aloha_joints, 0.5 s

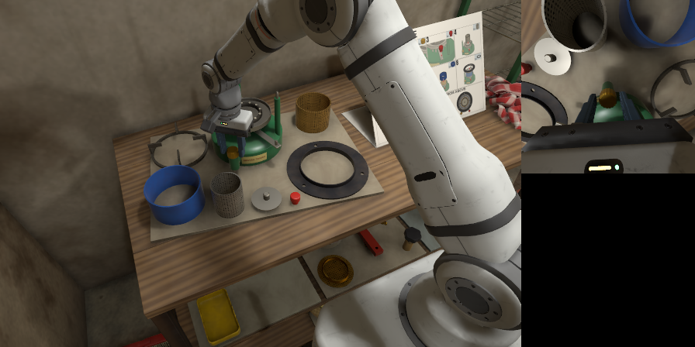R joints -18 42 91 0 47 59, 624 182 96, 1 0 -100, 66 75 1, 41. Torso joints 478. Base. Camera -30 349 697, 65 -24 -72, -39 -92 -5
[-0.314, 0.725, 1.591, -0.003, 0.817, 1.037, 0.37, 0.478, 0.000, 0.000, 0.000]

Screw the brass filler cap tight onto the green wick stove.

[-0.314, 0.727, 1.589, -0.002, 0.821, -0.047, 0.37, 0.478, 0.000, 0.000, 0.000]
